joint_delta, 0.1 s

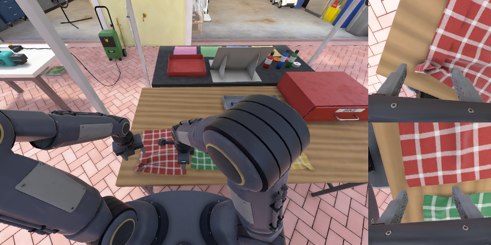R joints -71 43 -38 119 15 39 -65, 313 3 78, 0 0 -100, 100 0 0, 70. L joints -23 13 -25 129 -22 41 38, 326 231 97, -1 -1 -100, 38 -92 0, 70. Torso joints 466. Base. Head 0 52. Camera 47 1 693, 62 0 -78, 0 -100 0

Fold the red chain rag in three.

R517507502481497509493504 L485509487490503500585503 B500500500
